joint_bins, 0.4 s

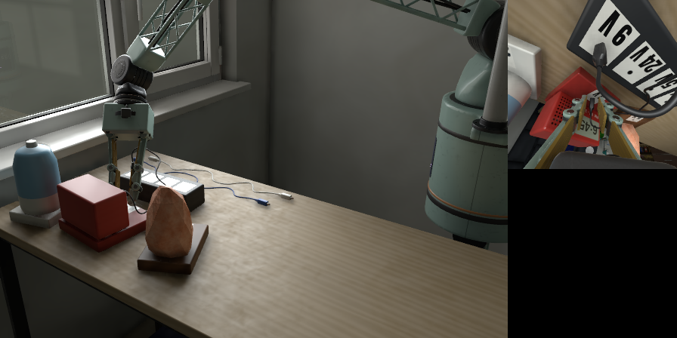R joints -30 68 72 48 54 52, 745 646 60, -34 50 -80, -83 -56 0, 30. Torso joints 212. Base. Camera -177 1412 643, 51 -76 -40, -83 -56 1

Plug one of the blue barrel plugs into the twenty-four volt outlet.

136 114 142 123 132 122 43 128 128 128 128
